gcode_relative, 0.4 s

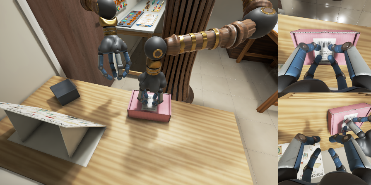R 706 -299 998, 39 21 -90, 64 64 43, 47, tips 0 -33 179, 34 0 179, 0 34 179, -34 0 179. L 715 -123 884, 1 0 -100, -78 62 0, 39, tips 0 30 178, 29 0 179, 0 -28 178, -29 0 178. Base. Camera 1153 -67 1396, -66 -18 -73, -26 96 0

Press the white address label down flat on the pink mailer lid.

T1 G91 G1 X-0.1 Y-0.1 Z0.1 A0.0 B0.0 C0.0 S47.6
T2 G91 G1 X-18.3 Y-1.9 Z13.0 A0.0 B0.0 C0.0 S41.6
T2 M100 (middle) -0.3 0.2 -0.8
T2 M100 (ring) -0.6 0.0 -0.2
